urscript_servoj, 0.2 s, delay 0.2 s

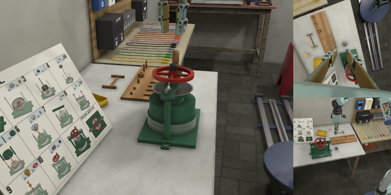R joints -31 36 99 -1 46 -33, 699 404 278, 0 -1 -100, -90 43 -1, 44. Torso joints 145. Camera 559 1462 517, 19 -88 -43, -98 -21 -1
servoj([-0.5484, 0.6233, 1.7251, -0.0170, 0.7960, -0.5681])
rq_move(191)
set_torso([0.145])

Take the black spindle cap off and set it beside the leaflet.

servoj([-0.6579, 0.6693, 1.6338, 0.0074, 0.8351, -0.7258])
